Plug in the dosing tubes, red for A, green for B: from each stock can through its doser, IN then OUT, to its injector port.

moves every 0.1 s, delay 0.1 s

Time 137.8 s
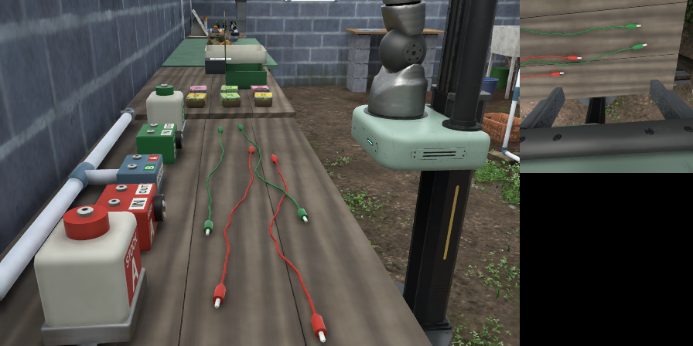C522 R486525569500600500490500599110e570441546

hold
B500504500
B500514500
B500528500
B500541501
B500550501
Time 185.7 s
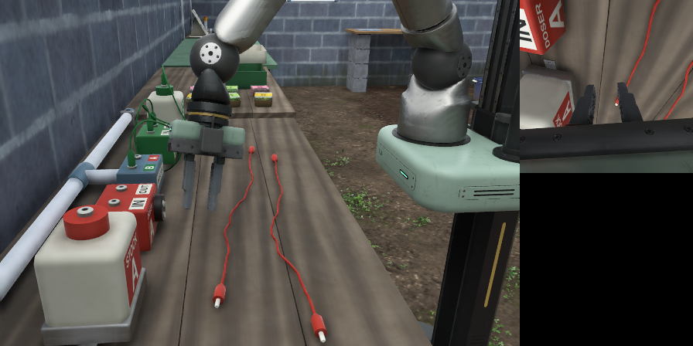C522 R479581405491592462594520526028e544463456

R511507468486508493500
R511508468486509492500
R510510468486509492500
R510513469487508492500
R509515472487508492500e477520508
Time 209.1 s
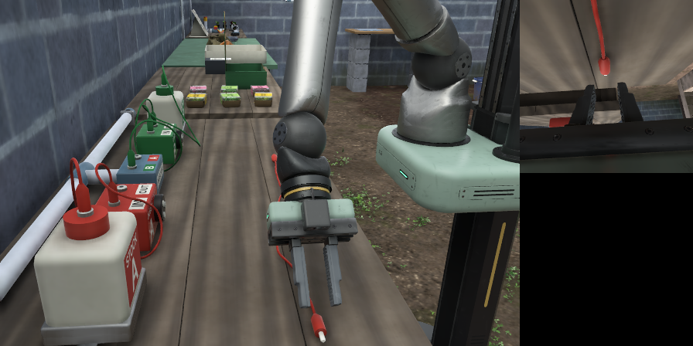C522 R522592364509571430599500513028e535474451

R500517500
R500522500500501500500
R500517500500501500500
R501510500
hold
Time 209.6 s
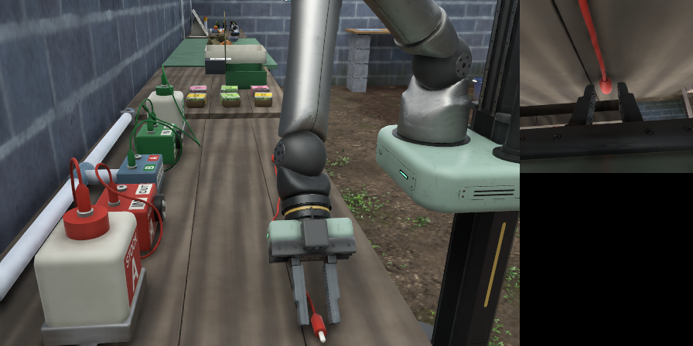C522 R522600364508571430599500512028e533479448

hold
hold
R499501500500500500472
hold
hold
R500501500
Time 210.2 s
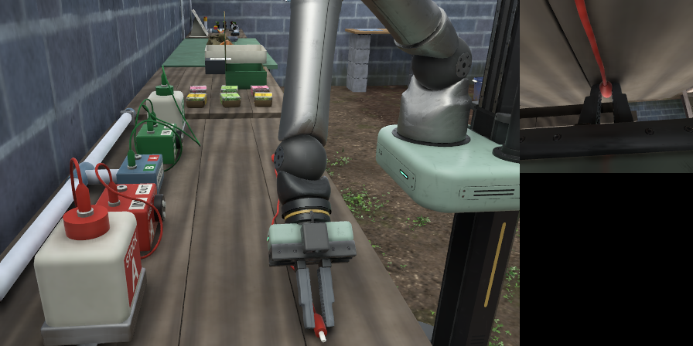C522 R522600364508570429599500512013e532480447

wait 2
R497489502504497504500
R493477505507493507500
R487471511508491509500
R481471516509490511500
R478473520510489512500
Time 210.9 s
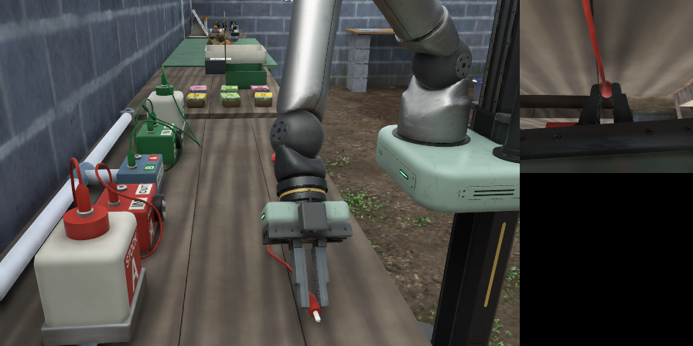C522 R517591368507578437597510523013e539470451

R476477522511489512500
R474480524511489512500
R474482524511489512500
R474484524511489512500
R473486524510489512500
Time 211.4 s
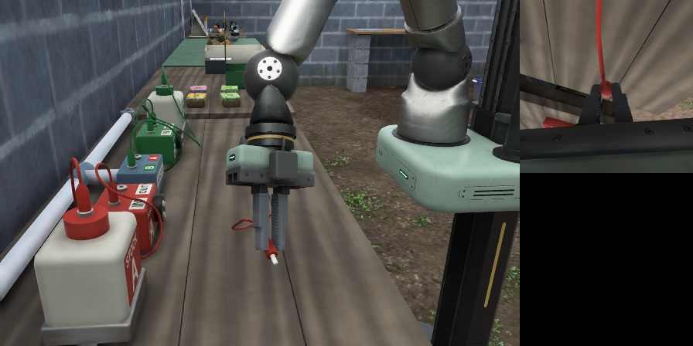C522 R505579379499588453587524543013e551462449

R473487525510489512500
R472488525510489512500
R473490524510489512500
R473490524510490512500
R473490524511490512500
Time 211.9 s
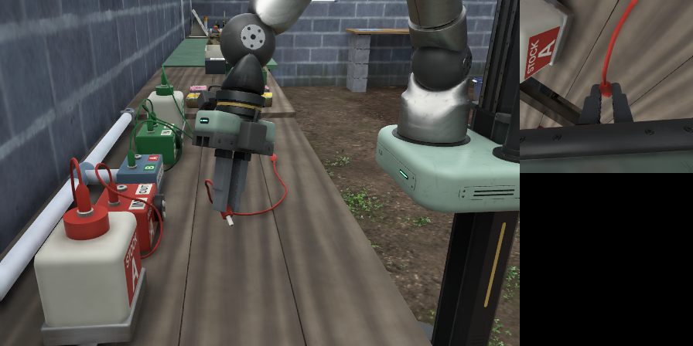C522 R488572393485594469566533568013e556459449

R473492524511489512500
R473494525510489512500
R473494525510490512500
R474494524510490511500
R474495524510489511500
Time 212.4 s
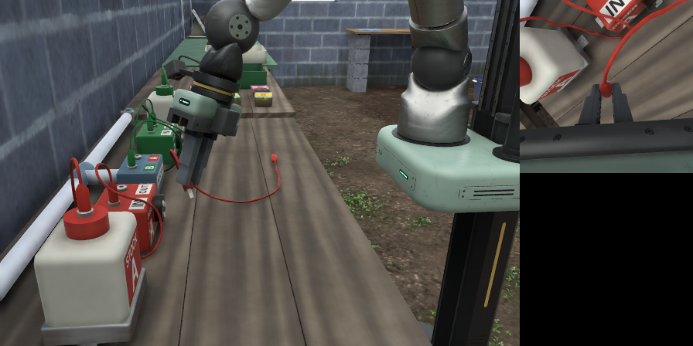C522 R472567407467593483543531585013e557459449

R473497525510489512500
R474498524510489512500
R473499524510489512500
R473501524510490512500
R474503524510490512500
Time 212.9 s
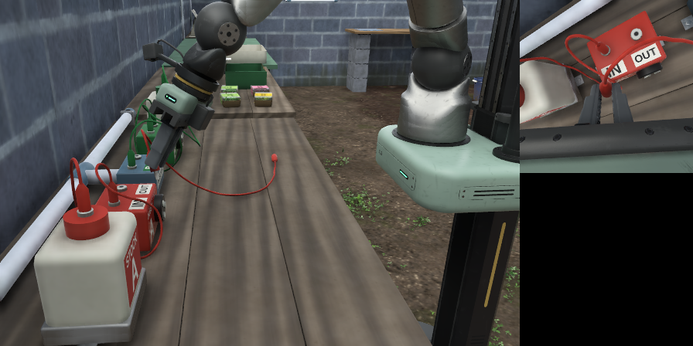C522 R458566418451587490519522596013e555460449

R474505523510489512500
R474509522510489512500
R476513519510490512500
R482514513508492509500
R489513507505494506500
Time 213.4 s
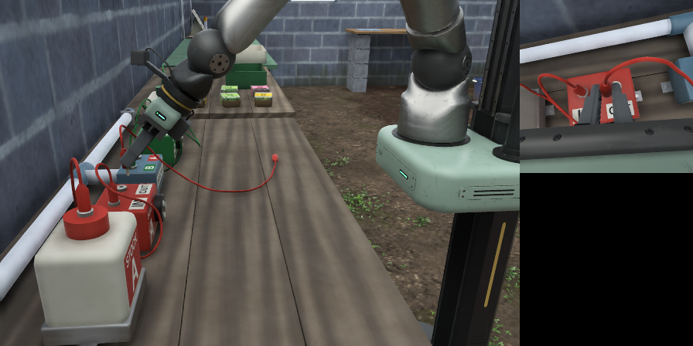C522 R444570430434575493495505600013e549466446

R495508503503497504500
hold
hold
hold
hold
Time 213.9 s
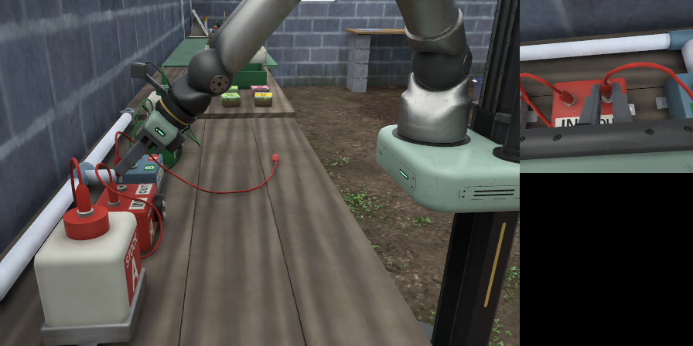C522 R441574432430571493490499599013e547470443

R500504500
R500507500
R501508500
R501509500500500499500
R501511500500500498500
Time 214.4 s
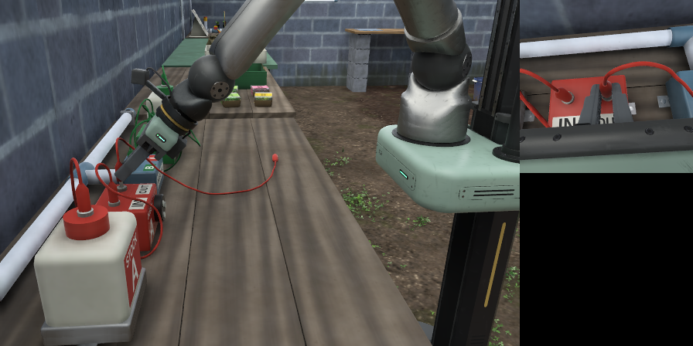C522 R441577432430571493490500599013e546471442

R502514500500500497500
R504517501501500496500
R505520501502500495500
R506523502502500494500
R507521502502500493500
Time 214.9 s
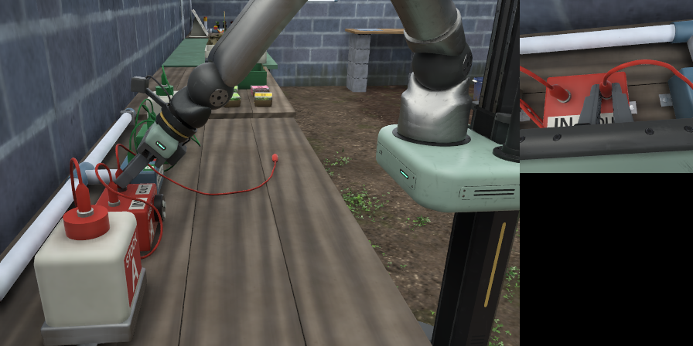C522 R441580432430571493490499599013e544473441

R507522502
R506521502
R504514501501500496500
R502506500500500498500
R501501500500500499500
R501497500500500500500
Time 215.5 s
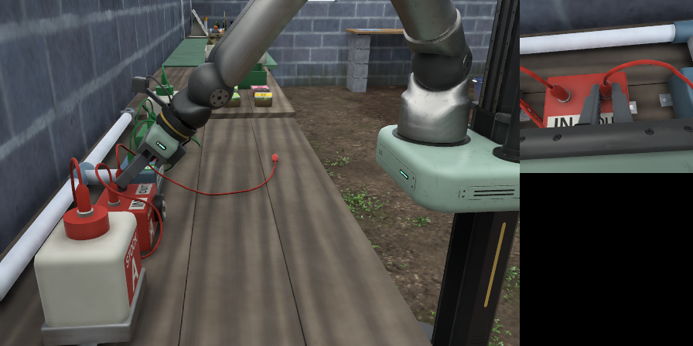C522 R441580432430571493490500599013e544473442

hold
R500496499
hold
hold
R501496500499500501515
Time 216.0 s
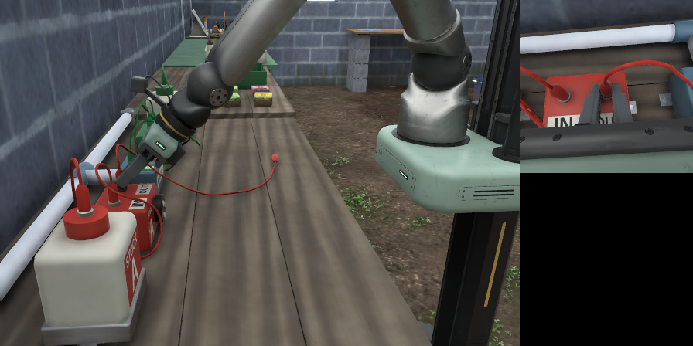C522 R441580432431572493490499599013e544473442

hold
R501499500
R500502500
R505500501501500499500
R514497503502499498500
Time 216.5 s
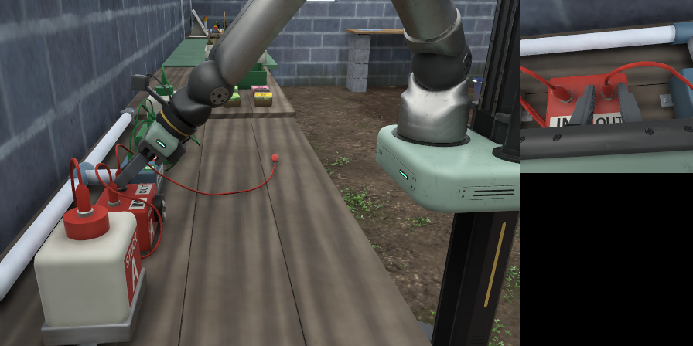C522 R441579432430571493490500599028e545472442

R522495506504496497500
R529494511507493494500
R532495515509492491500
R531496518510491490500
R529497520511490490500
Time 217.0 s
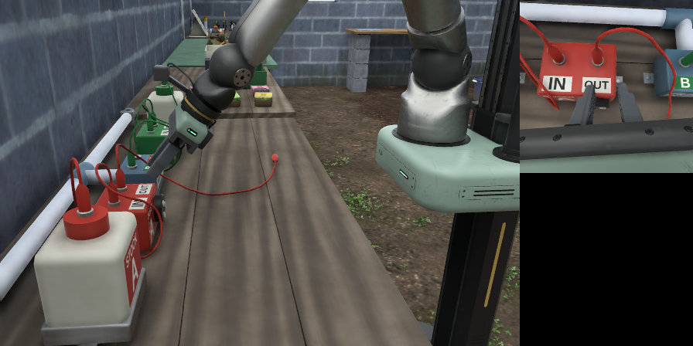C522 R455576438439579495479490597028e551464447

R528497524511490490500
R527499525511490489500
R526500526511489489500
R524500526511489490500
R524501527511490490500
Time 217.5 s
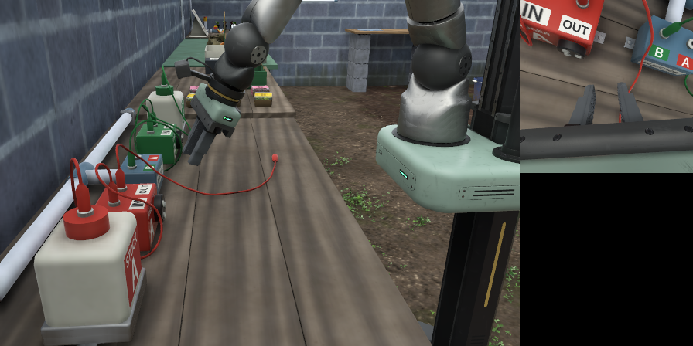C522 R470575452455589502456475586028e554455462

R523501528511490489500
R522502529511490489500
R521502529511490490500
R521503529511490490500
R520503530511490490500
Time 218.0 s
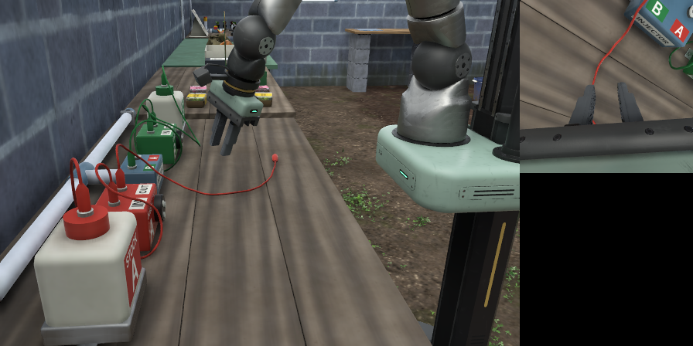C522 R482576468470594515435468569028e556451471

R520504531511490489500
R519504531512490489500
R518505531512490490500
R519505531511490490500
R518505531511490490500
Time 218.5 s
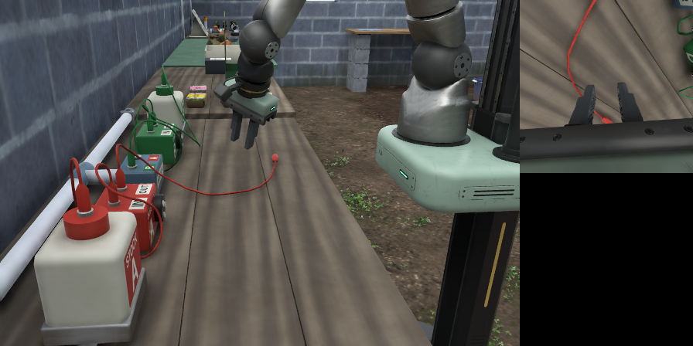C522 R492578486484593532417470547028e555450473

R517506531511490490500
R517507531511490490500
R517507532511490490500
R517507531512490490500
R516508531512490490500
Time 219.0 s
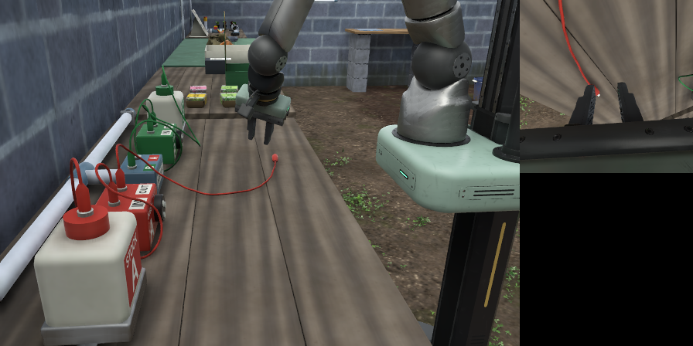C522 R501581504493587549405479524028e552452473

R515510531511490490500
R515512531511490490500
R514514530511489490500
R511515524510491491500
R507515516508493493500e481522479
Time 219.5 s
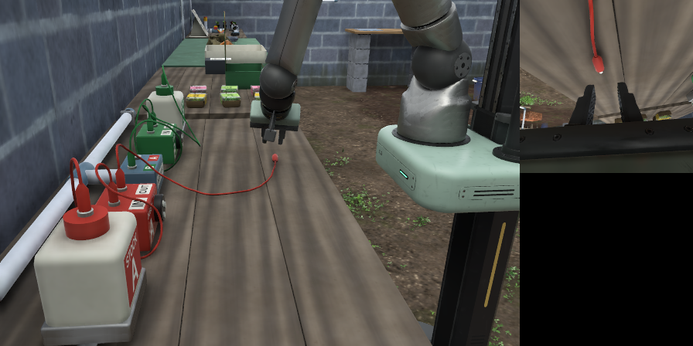C522 R509589522497574568400496500028e541462465

R504511508505496496500e487517483
R502505502
hold
hold
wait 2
R500511501500501500500
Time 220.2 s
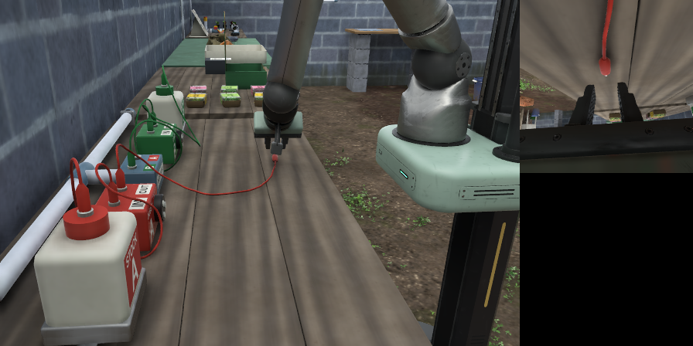C522 R510592524497571571400500496028e537467460

R500522501500502500500
R499521500
R500514500
R500507500
hold
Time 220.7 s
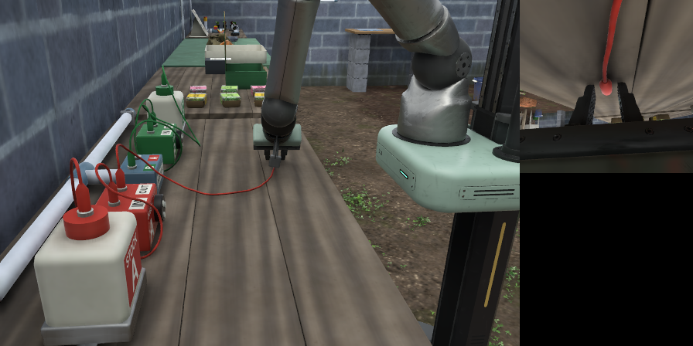C522 R510600525498570571400500498028e531475456

hold
R500501500500500500472
hold
hold
hold
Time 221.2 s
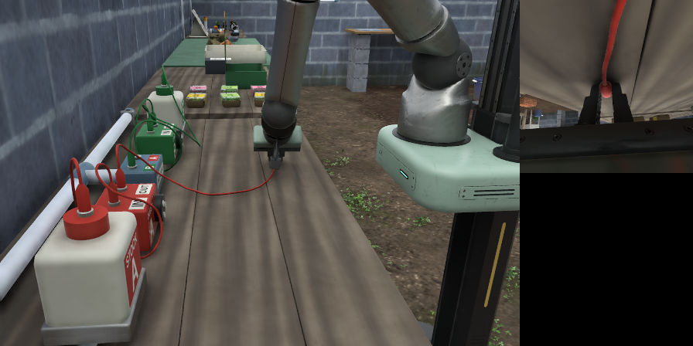C522 R511600525499570571400500498013e531475456

hold
hold
R496489499495502502500
R491477497489504504500
R486471494486505505500
R479471490485506505500
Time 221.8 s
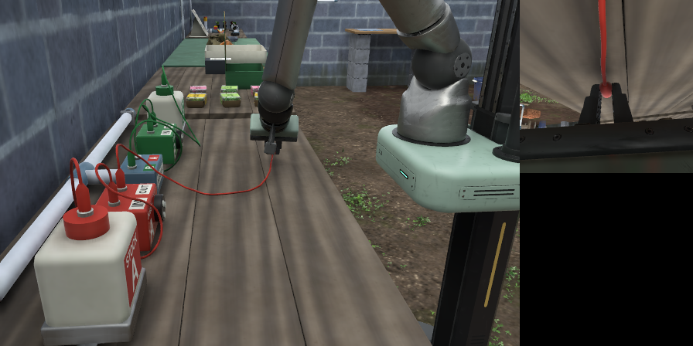C522 R507592523498579561400495503013e538462469

R474473487485506506500
R472476487484506506500
R470480485484505506500
R469483485484505506500
R468484485484506506500
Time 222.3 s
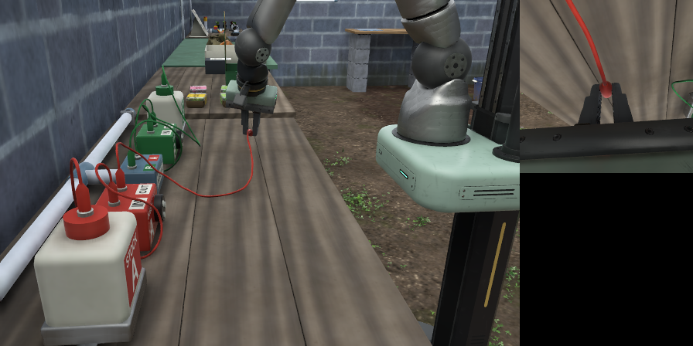C522 R493580515495593538402489515013e547453486

R467486485484506506500
R468488485484506506500
R468489485484506506500
R468491485484506507500
R467492484484506507500
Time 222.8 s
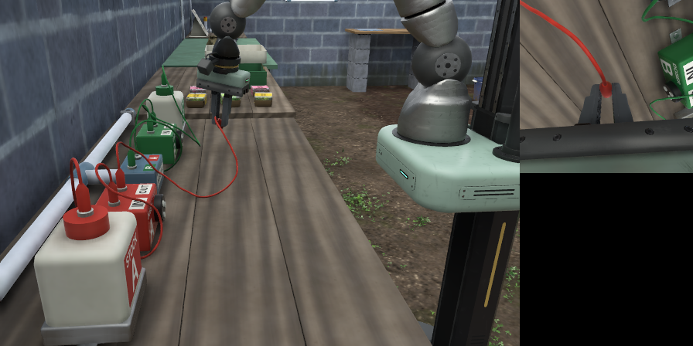C522 R475573506488599509406486531013e548452497

R467493484484506506500
R468495485484505506500
R468496485484505507500
R469497485484506506500
R468499485484506506500
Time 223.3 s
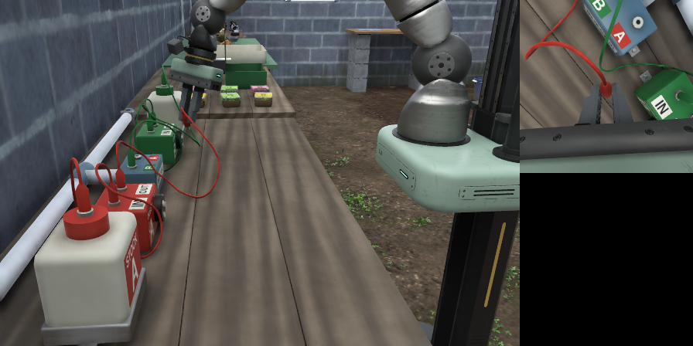C522 R456569496475594478412488547013e541458511

R468501485484506507500
R469503485484506507500
R470506485484506506500
R471511485484506506500
R473514486484505506500
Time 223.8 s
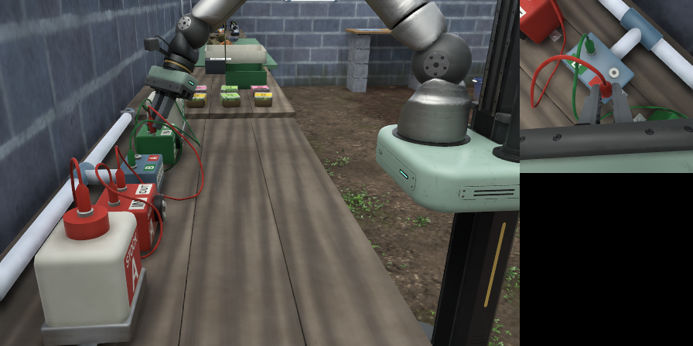C522 R440571488463582456419494558013e535468522

R481516490487504505500
R490515494492504504500
R496509496496502502500
hold
R501501500
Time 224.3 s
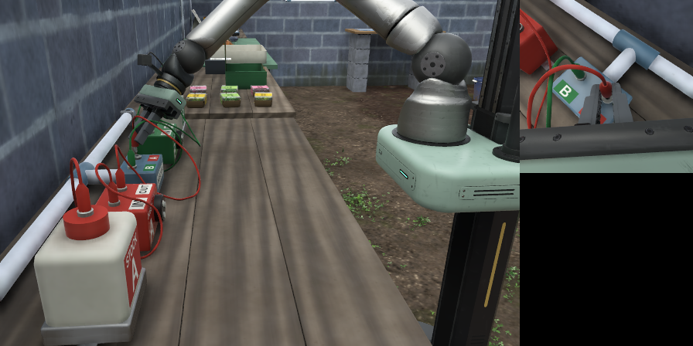C522 R433577484455571445423500563013e529482535

hold
hold
R500504500
R500507500
R500508500
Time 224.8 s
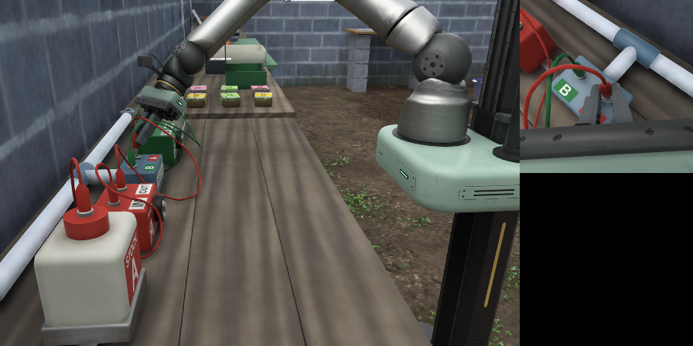C522 R433579484455571446423500563013e528483536

R501508500
R501510500500500499500
R502513500501500498500
R503516499501500497500
R504518499502500496500
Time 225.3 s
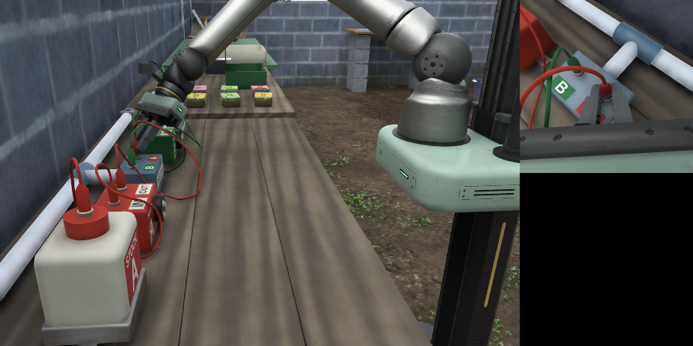C522 R433582484455571446423500564013e527485537

R505521499502499495500
R506522499502499494500
R506520499
R505519499
R504512500501499497500
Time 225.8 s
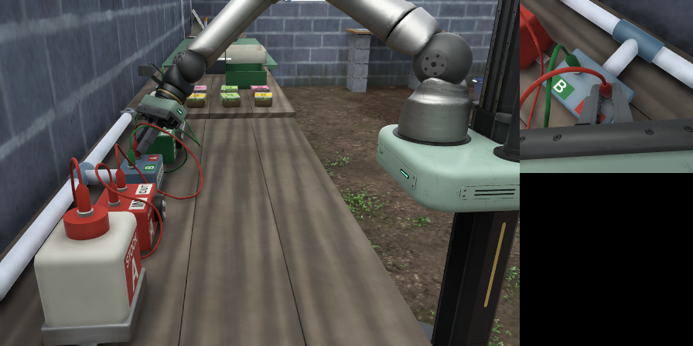C522 R433583484456571446423500564013e527486536

R502505500501499499500
R501501500501500499500
R500498500500500500500
R500497500
hold
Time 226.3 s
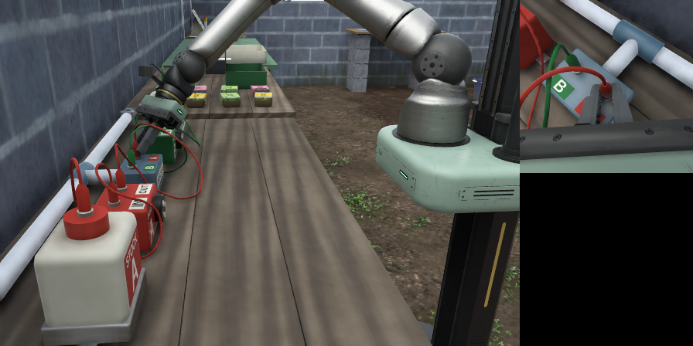C522 R433583484455571445423500563013e527486537

hold
R500497500500500500515
hold
hold
hold
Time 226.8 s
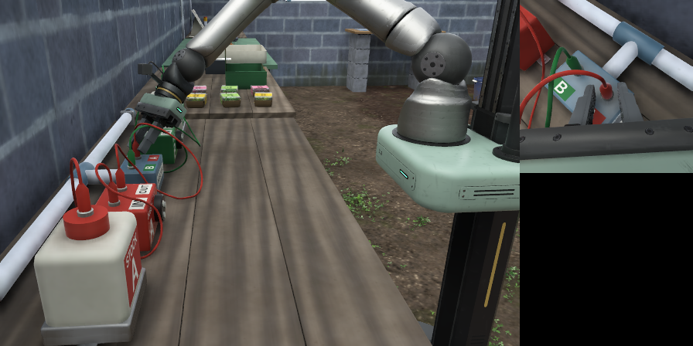C522 R433582484456571446423500563028e527485537

R504498504
R511493512e511491505
R517485519500500500512e519484507
R521477524e525479509
R521470525500500500512e529475507
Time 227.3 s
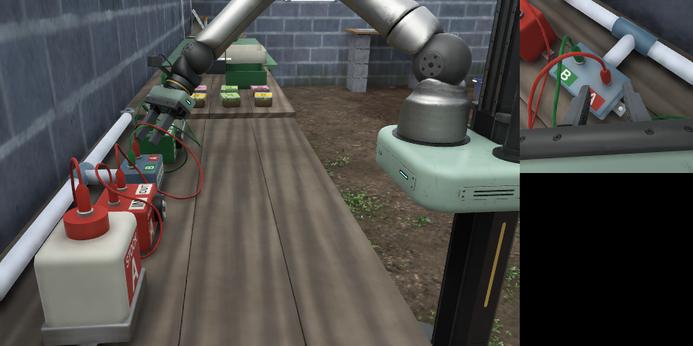C522 R438577490455571446423500563040e532481539

R520467523e529475502
R519466521500500500512e529475498
R519464521
R517468519500499500512
R514475516
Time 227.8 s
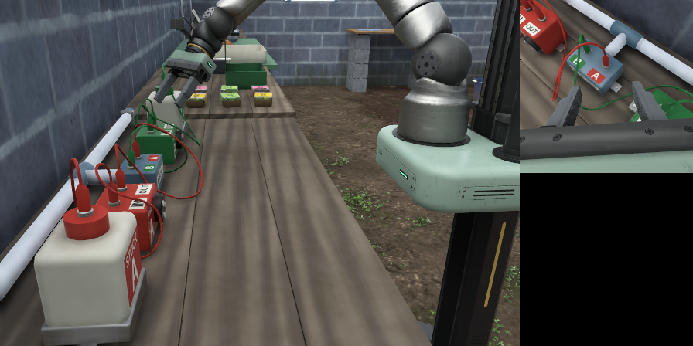C522 R450557504455571446423499563076e551465540

R509483511
hold
hold
hold
R500500500
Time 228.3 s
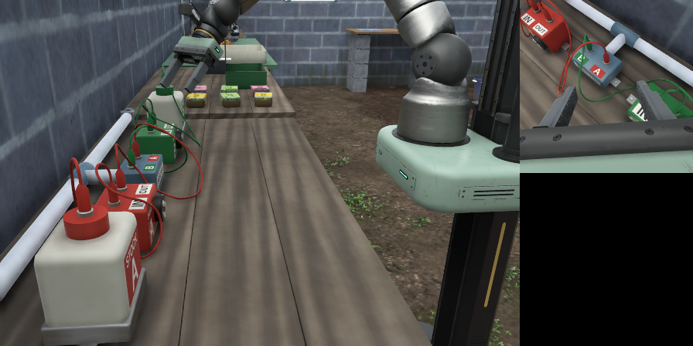C522 R452552507455571446422500563076e555462539

hold
hold
hold
hold
hold
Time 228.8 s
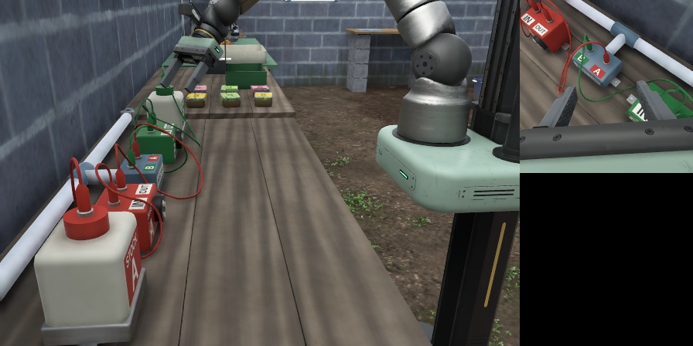C522 R452552507455571446422500563076e555462539

hold
hold
hold
hold
hold
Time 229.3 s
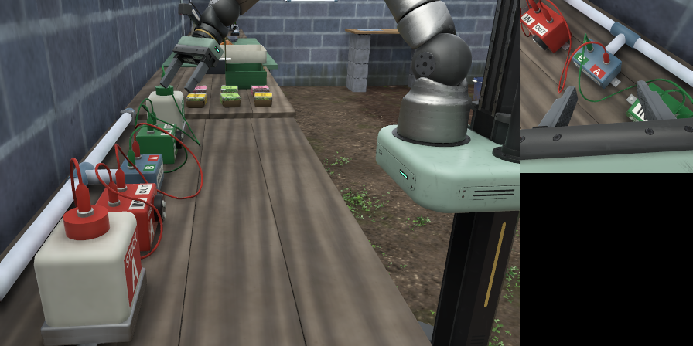C522 R452552507455571446422500563076e555462539

done
